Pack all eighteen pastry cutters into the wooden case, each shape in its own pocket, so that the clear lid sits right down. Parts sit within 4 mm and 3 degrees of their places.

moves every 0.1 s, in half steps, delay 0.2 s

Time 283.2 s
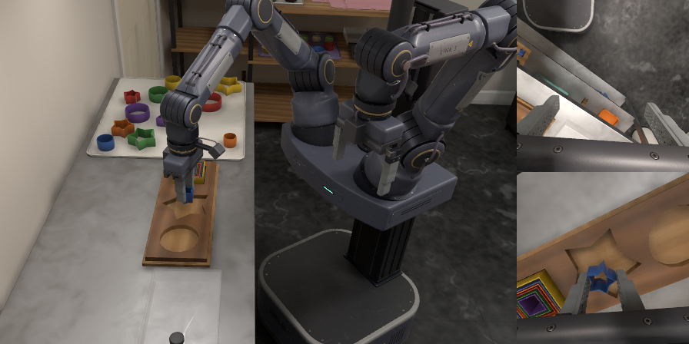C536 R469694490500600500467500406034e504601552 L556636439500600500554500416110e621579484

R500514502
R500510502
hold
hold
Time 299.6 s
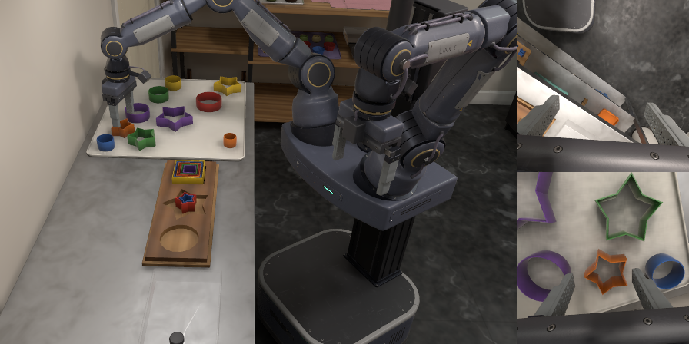C536 R414694576500600500472500404073e485605593 L556636439500600500554500416110e621579484

R500506500
R500512500
R502520500
R502524500
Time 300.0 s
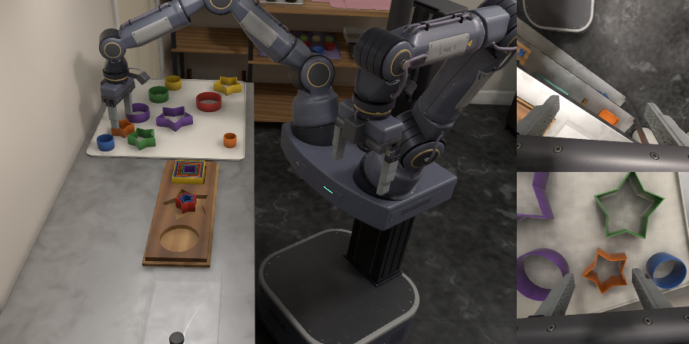C536 R413696576500600500473500404073e484606593 L556636439500600500554500416110e621579484

R502520500
hold
R502502502
hold
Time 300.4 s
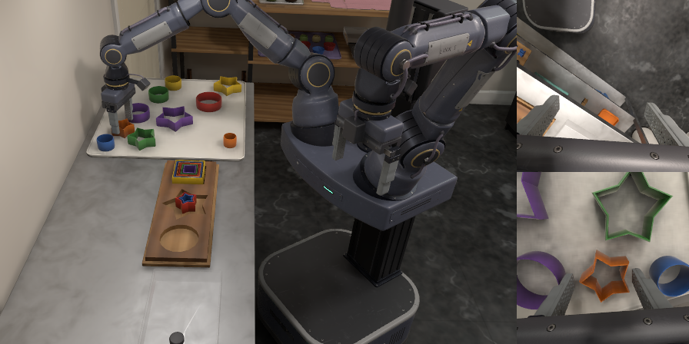C536 R413700576500600500473500404073e482608593 L556636439500600500554500416110e621579484

hold
R502498500
hold
R502498498
hold
R502498498
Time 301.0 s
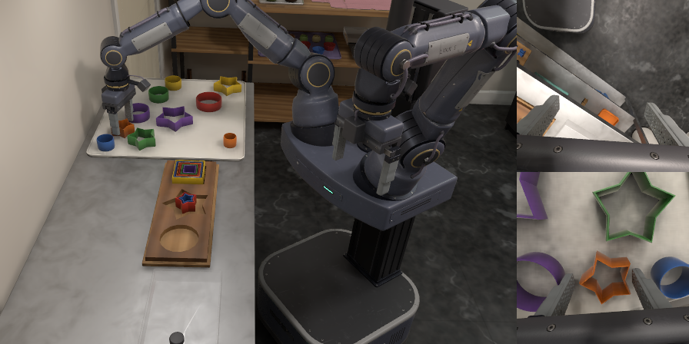C536 R413701576500600500473500404073e482608593 L556636439500600500554500416110e621579484

hold
hold
hold
R502498500500500500480
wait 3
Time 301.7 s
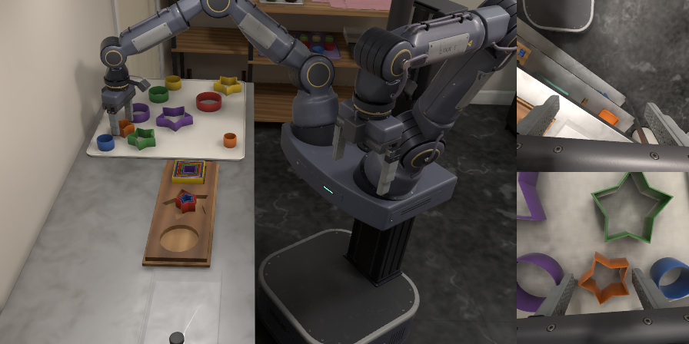C536 R413701576500600500473500404073e482608593 L556636439500600500554500416110e621579484

hold
hold
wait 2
R502482502
R502462500
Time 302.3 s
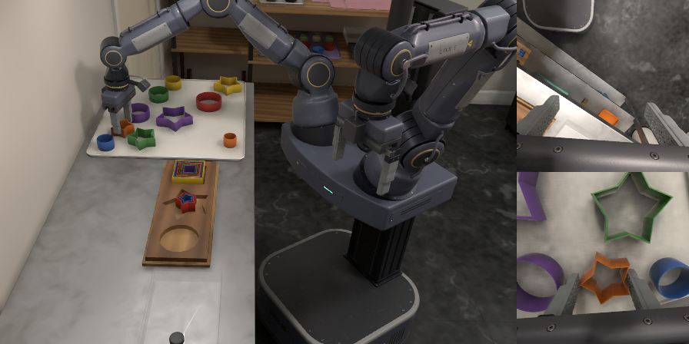C536 R413701576500600500473500404059e482608593 L556636439500600500554500416110e621579484

R506440496500498500500
R511430487500496500500
R527436462500494500500
R545452435500490500500
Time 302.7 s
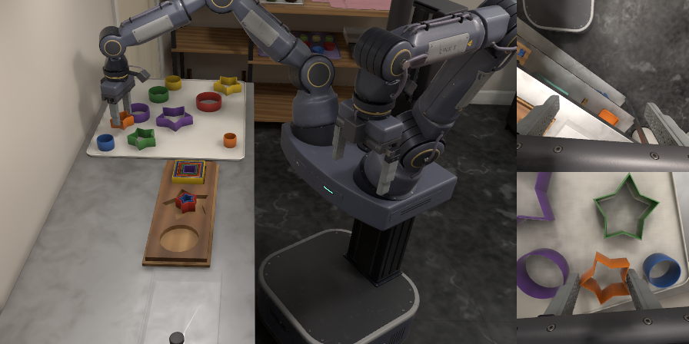C536 R414692575500600500474500403059e484605593 L556636439500600500554500416110e621579484

R556472420500486500500
R558486414500484500500
R560494414500482500500e517484481
R562498412500482498500
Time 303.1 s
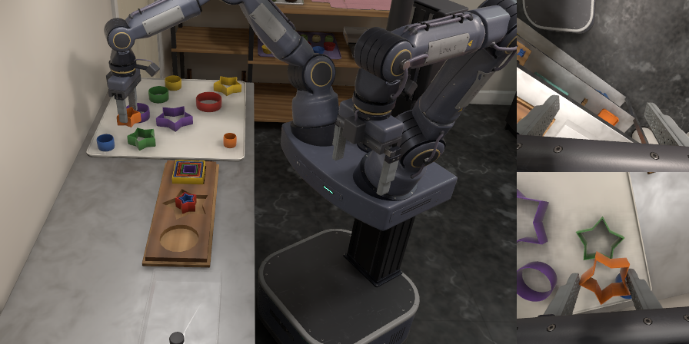C536 R423683561499600500482500402059e491598590 L556636439500600500554500416110e621579484

R560500412500480500500
R560500412500480500500
R560498412498480500500
R560498412498478500500
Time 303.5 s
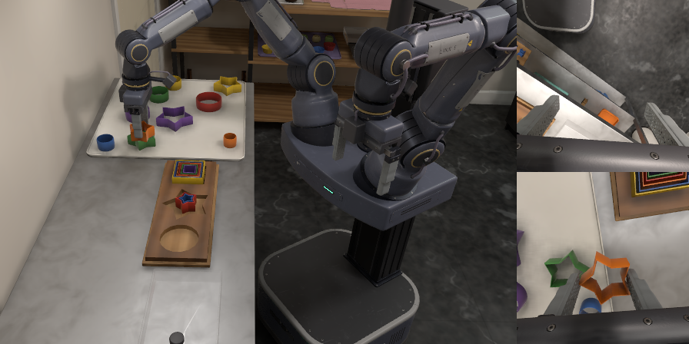C536 R436683542500600501497501400059e495595585 L556636439500600500554500416110e621579484

R560500412500478500500
R560498412500480500500
R560498412500482500500
R558498414500482500500
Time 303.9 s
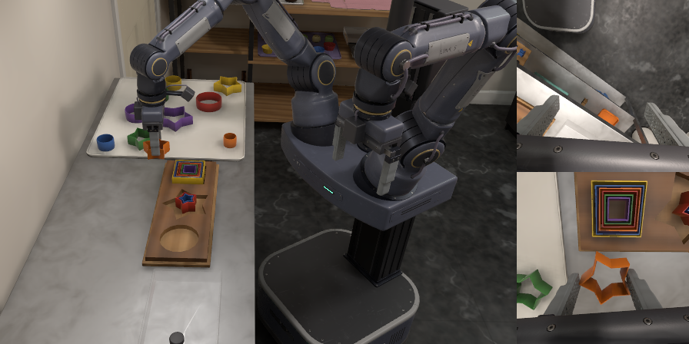C536 R449683522500600500512500401059e498594577 L556636439500600500554500416110e621579484

R558502416498482500500
R560506416498484500500
R551510425500488500500
R542516439500492500500
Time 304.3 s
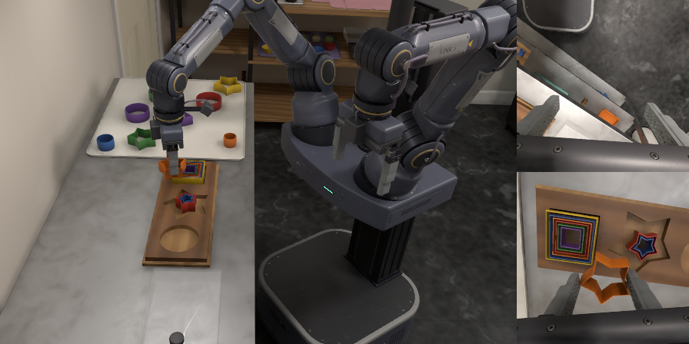C536 R462683503500600500525500403059e500595567 L556636439500600500554500416110e621579484

R527520460498494500500
R515520481498496500500
R507512492
R502504500
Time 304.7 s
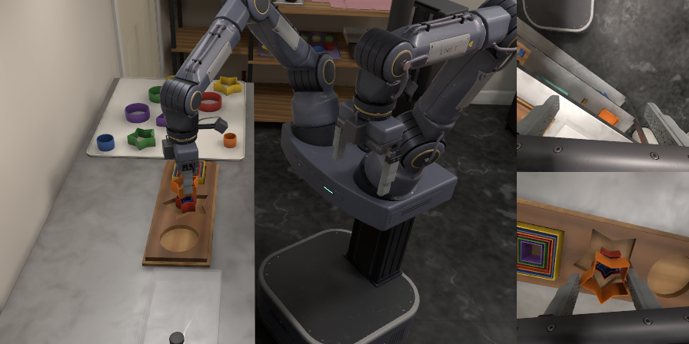C536 R469687492500600500531500405059e502599557 L556636439500600500554500416110e621579484

hold
hold
hold
hold
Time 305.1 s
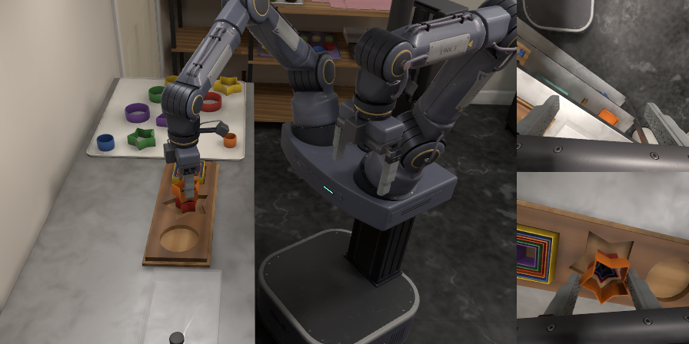C536 R470688491500600500531500405059e502599556 L556636439500600500554500416110e621579484

hold
R500498504
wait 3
R500506502
R500514504500498500500
R500520504
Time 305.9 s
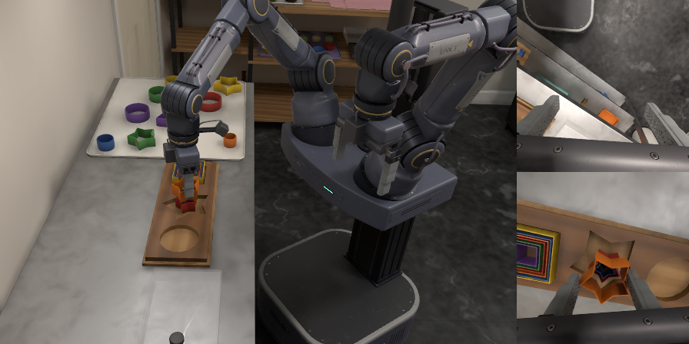C536 R469688491500600500531500405059e501599557 L556636439500600500554500416110e621579484

R500520502
R500522502
R502524502
R502524504
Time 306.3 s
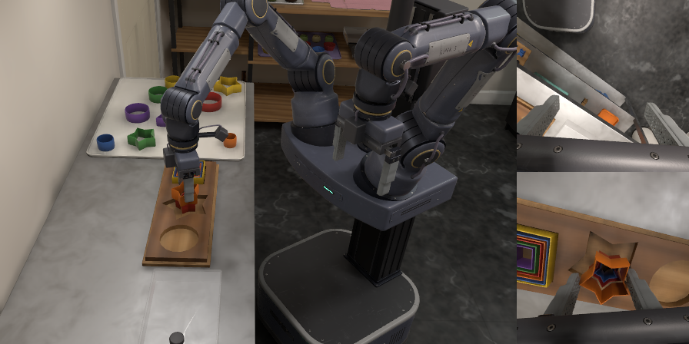C536 R469692491500600500532500405059e501601556 L556636439500600500554500416110e621579484

R500520502
R500514502
R500510502
hold
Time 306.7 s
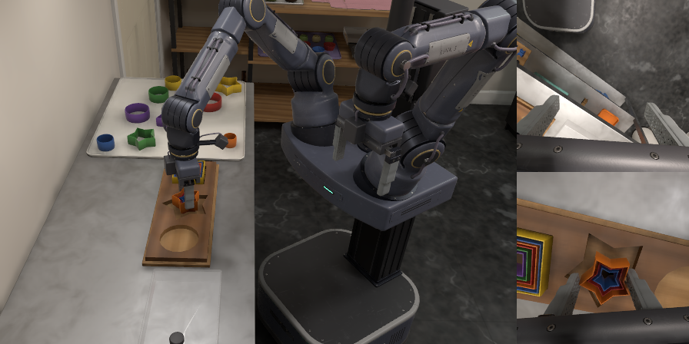C536 R469698491500600500532500405059e500602554 L556636439500600500554500416110e621579484

hold
hold
hold
R502500502500500500510
R502500502500500500509
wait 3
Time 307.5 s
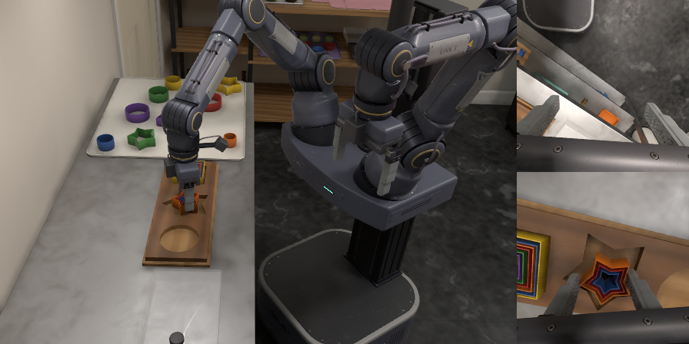C536 R469699491500600500532500405059e499603554 L556636439500600500554500416110e621579484

hold
hold
hold
R500480502
R500460504
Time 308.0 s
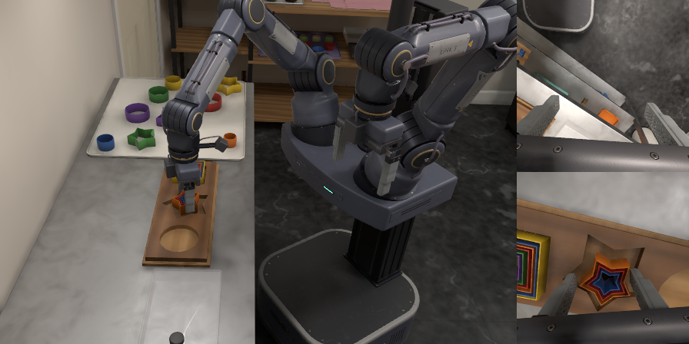C536 R469699492500600500532500405068e499603554 L556636439500600500554500416110e621579484

R493442516
R484434533500498500500
R468444562500496500500
R456464585500494500518
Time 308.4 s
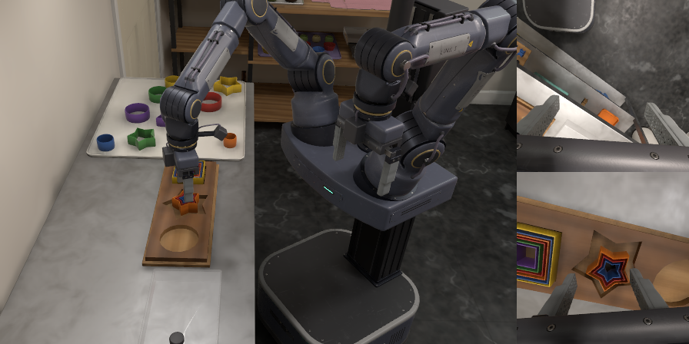C536 R468690494500600500532500405068e501600557 L556636439500600500554500416110e621579484

R447480599500492500500
R447490597500492500500e483490565
R447496599500492500500
R447498599500492500500
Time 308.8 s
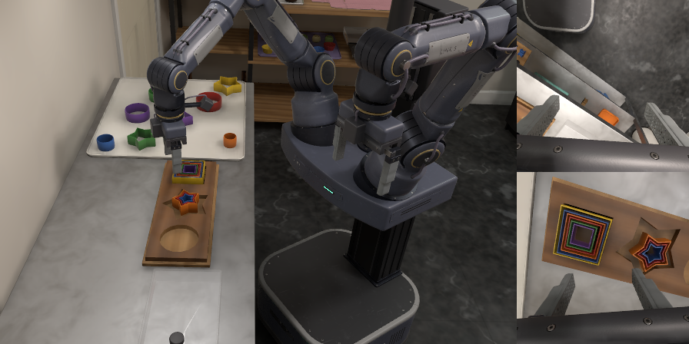C536 R458683511500600500537500407080e500594569 L556636439500600500554500416110e621579484

R447500599502492500500
R449500597502492500500
R447498601500492500500
R447500599500492500500
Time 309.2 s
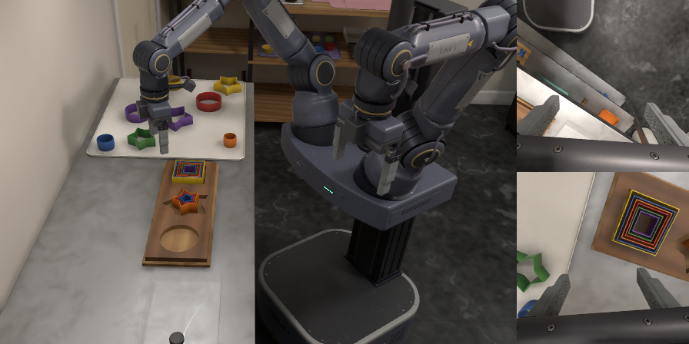C536 R447683532500600500543500410086e497593582 L556636439500600500554500416110e621579484

R447506597500494500500
R449516595500494500500
R461532577500494500500
R470544558
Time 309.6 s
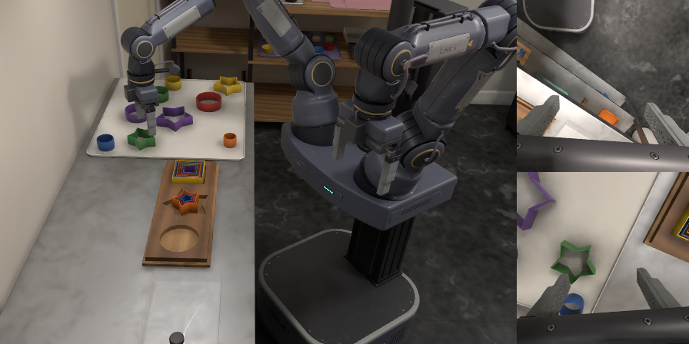C536 R435684553500600500548500412086e496594592 L556636439500600500554500416110e621579484

R484542533502498502500
R493532514
R500518504
R502506502500500500500
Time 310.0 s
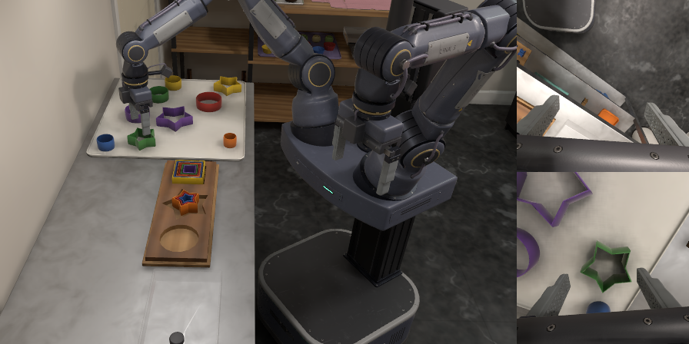C536 R429693564500600500550500413086e491598596 L556636439500600500554500416110e621579484

hold
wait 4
R502498498
hold
R502498500
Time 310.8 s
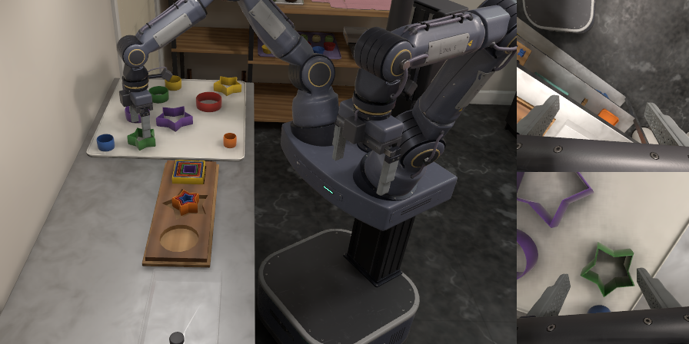C536 R429694564500600500550500413086e491598596 L556636439500600500554500416110e621579484

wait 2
R502502498500498500500
R502508496500496500500
R502518496500496500500
R502524498
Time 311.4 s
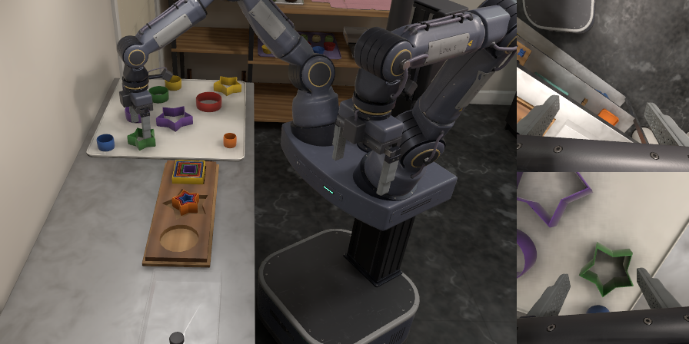C536 R429695564500600500551500414086e490599595 L556636439500600500554500416110e621579484

R502524500
R502518502
R502510502
hold
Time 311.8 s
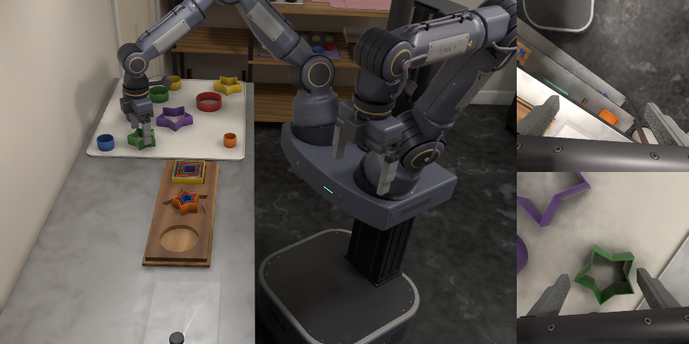C536 R429700563500600500552500415086e489600595 L556636439500600500554500416110e621579484

hold
hold
R502498500500500500480
hold
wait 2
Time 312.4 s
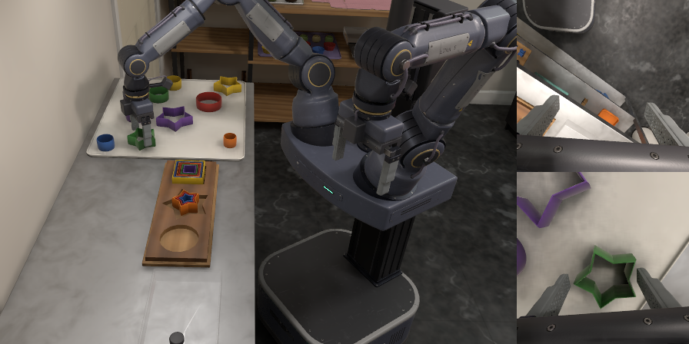C536 R429701563500600500552500415085e488601594 L556636439500600500554500416110e621579484

hold
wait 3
R502482500
R502462500
R504438494
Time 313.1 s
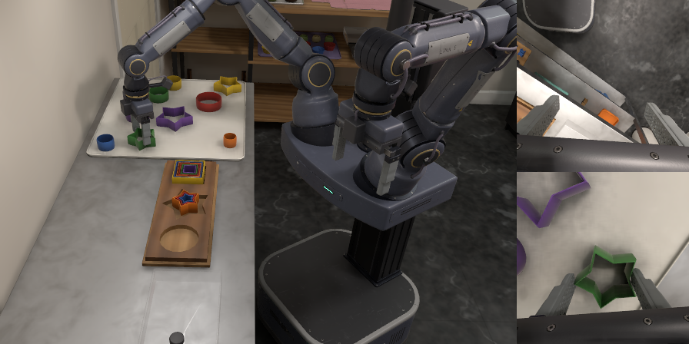C536 R429701563500600500552500415071e488601594 L556636439500600500554500416110e621579484

R511428485500502500500
R527434456500504500500
R543456427500506500500
R550476411500508500500
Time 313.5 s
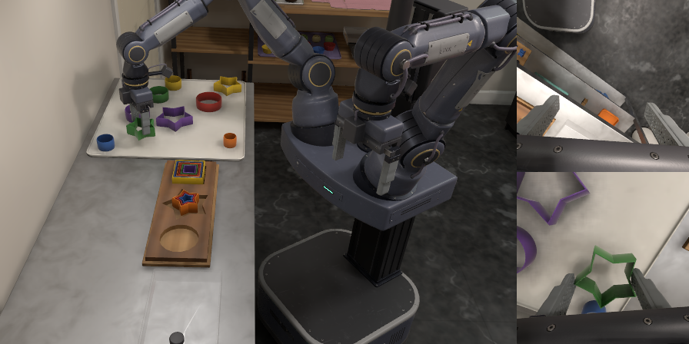C536 R430689562500600500552500414071e492597595 L556636439500600500554500416110e621579484

R553488405500508500500
R555496406498508500500
R555498406498510500500
R555498406500510500500
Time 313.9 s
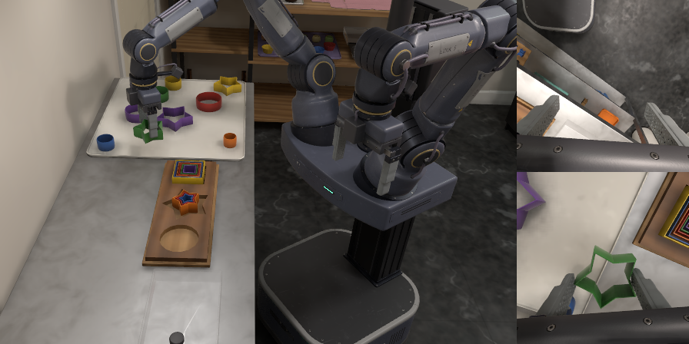C536 R440683544500600501547501412071e496593588 L556636439500600500554500416110e621579484

R555498406500510500500e501508452
R555498406498510500500
R553500407498508500500
R555502406498508500500
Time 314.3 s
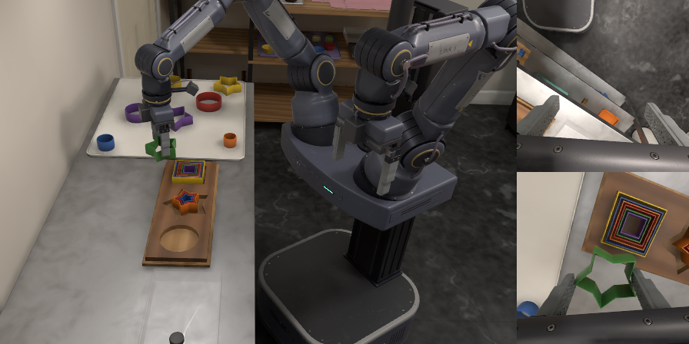C536 R452683523500600501540501408071e498594578 L556636439500600500554500416110e621579484

R552504411500508500500
R546508421500506500500
R539514431498504500500
R525520456498502500500
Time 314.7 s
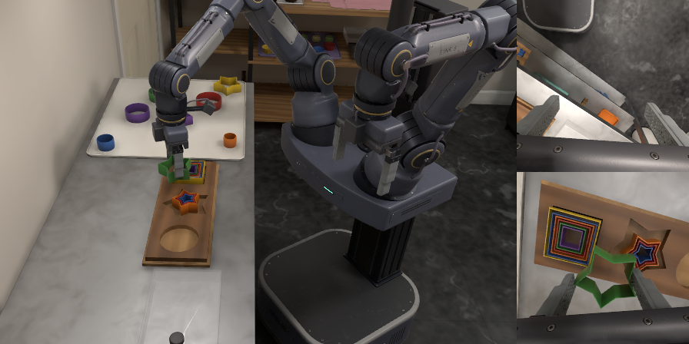C536 R463684503500600500534500406071e500596566 L556636439500600500554500416110e621579484

R516522475498502500500
R507512492
R504504500500500500500
hold
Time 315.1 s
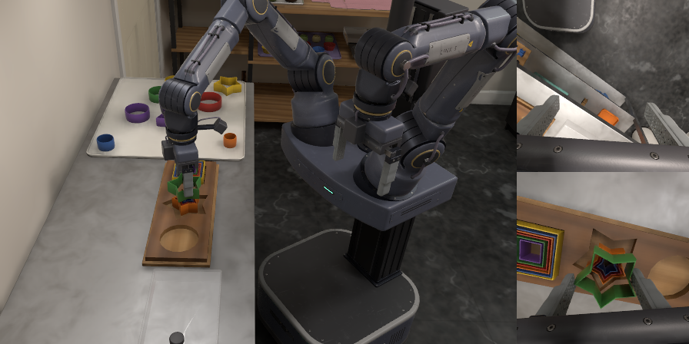C536 R469688492500600500532500405071e501600557 L556636439500600500554500416110e621579484

R500498502
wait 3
R500498504
hold
hold
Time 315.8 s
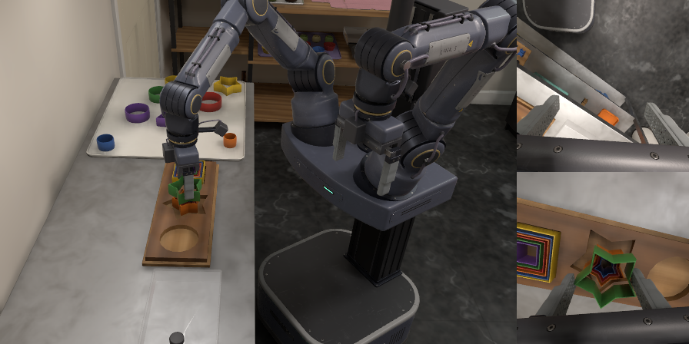C536 R469688491500600500532500405071e501600557 L556636439500600500554500416110e621579484

hold
R500506502
R500514504
R500518504
R500520502
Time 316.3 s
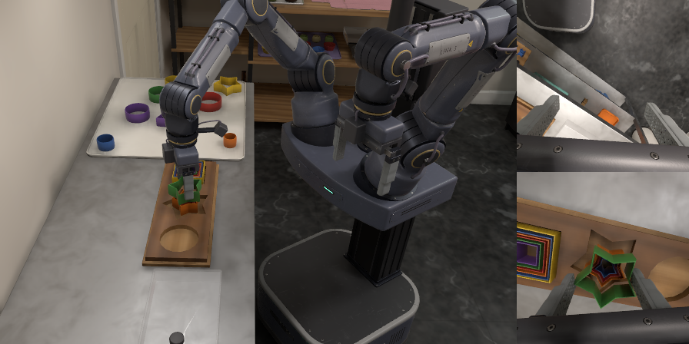C536 R469689492500600500532500405071e501600557 L556636439500600500554500416110e621579484

R502524502
R502526502
R502522502
R500520502
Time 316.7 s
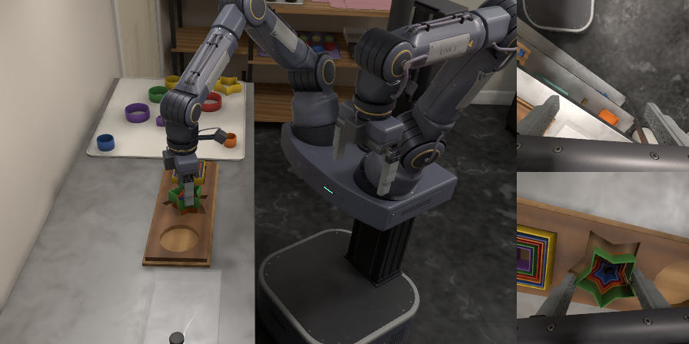C536 R469694492500600500532500405071e500601556 L556636439500600500554500416110e621579484

R500514502
R500508502
R502504502
hold
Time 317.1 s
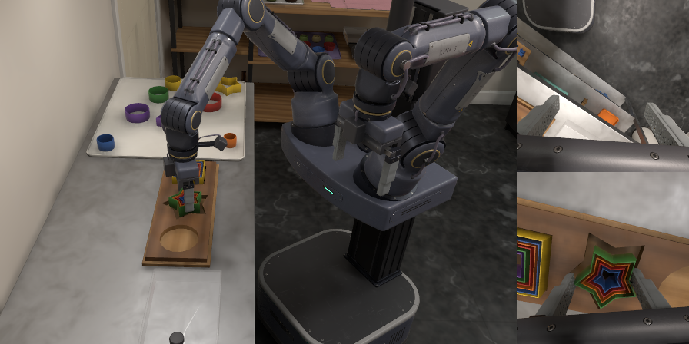C536 R469698492500600500532500405071e499603555 L556636439500600500554500416110e621579484

hold
R500500502500500500510
R500500502500500500509
hold
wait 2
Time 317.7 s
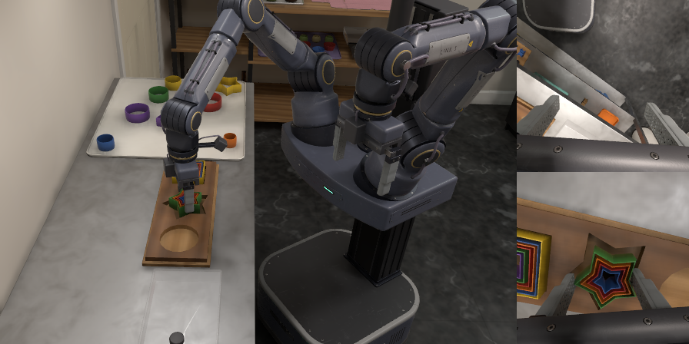C536 R469699492500600500532500405072e499603554 L556636439500600500554500416110e621579484

hold
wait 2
R502482502
R502462504
R503444516
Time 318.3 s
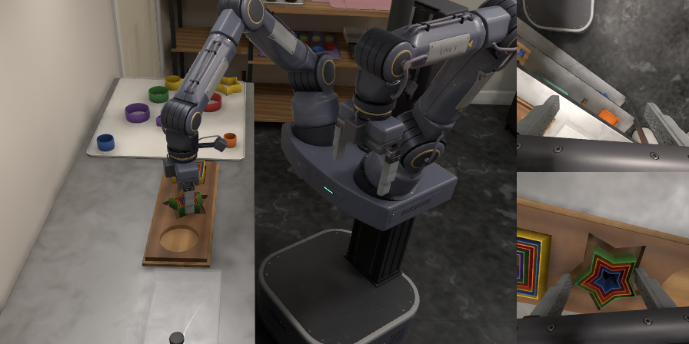C536 R469699492500600500532500405080e499603554 L556636439500600500554500416110e621579484

R504436532500498500500
R508444563
R510460589500496500518
R511478605500496500500
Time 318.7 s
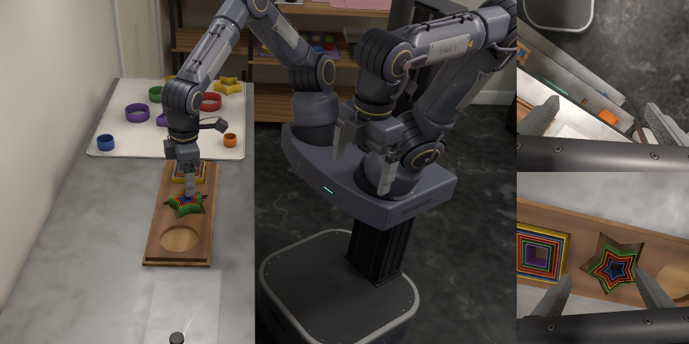C536 R469687496500600500533500405080e501598559 L556636439500600500554500416110e621579484

R513490607500496500500
R513496607500496500500
R512498609500494500500
R512500609502494500500
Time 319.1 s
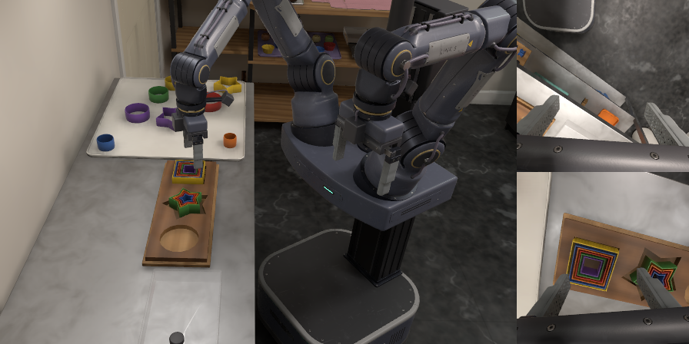C536 R472683518500600499535500406093e506588577 L556636439500600500554500416110e621579484

R513500607502494498500
R513500607
R511498607500494500500
R512498609500494500500
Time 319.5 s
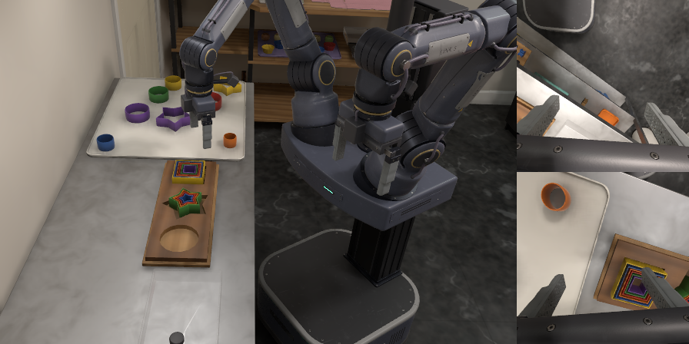C536 R474683542500600500539500408098e512583594 L556636439500600500554500416110e620579484

R513498607502494500500
R513500605502494500500
R513500607500494500500
R513500607500494500500
